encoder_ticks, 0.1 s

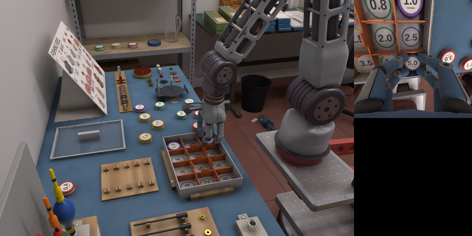R joints 4 5 142 -15 33 99, 630 -57 37, 0 -14 -99, 0 -99 14, 16, tips 19 -15 146, 18 17 146, -18 15 147, -18 -17 147. Torso joints 262. Camera 903 634 583, -20 -82 -54, -97 24 0
2093,2105,3668,1880,2424,3169,16,19,-15,146,18,17,146,-18,15,147,-18,-17,147,262

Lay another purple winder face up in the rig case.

2093,2105,3668,1881,2424,3169,18,19,-18,147,18,19,146,-18,18,147,-18,-18,147,262
